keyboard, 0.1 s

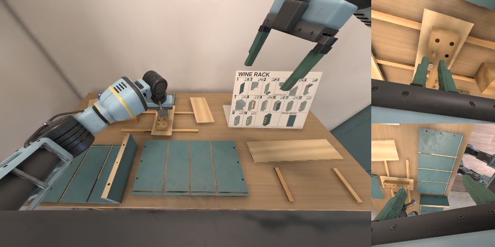R 189 143 279, -17 98 -6, 35 0 -94, 108. L -114 462 448, 0 98 17, -100 0 -1, 20. Base. Head 0 50. Camera 566, 0 77 64, 100 0 0

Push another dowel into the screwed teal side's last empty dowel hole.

L> f6
